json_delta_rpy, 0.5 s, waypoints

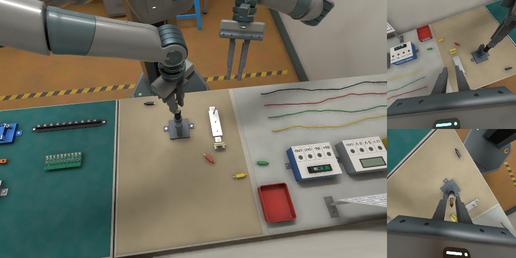R 508 -175 168, 0 0 -100, -37 93 0, 26. L 523 39 212, 47 -33 -82, -57 -82 0, 24. Base. Camera 856 -319 777, -36 22 -90, 50 87 1

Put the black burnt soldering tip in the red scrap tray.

{"right": {"position": {"x": -0.7, "y": -0.1, "z": 7.0}, "rotation": {"roll": -0.1, "pitch": 0.0, "yaw": -0.1}, "grip": 0.00}, "left": {"position": {"x": 0.1, "y": -0.1, "z": -0.1}}, "base": {"forward": 0.0, "left": 0.1, "turn_left": 0.0}}
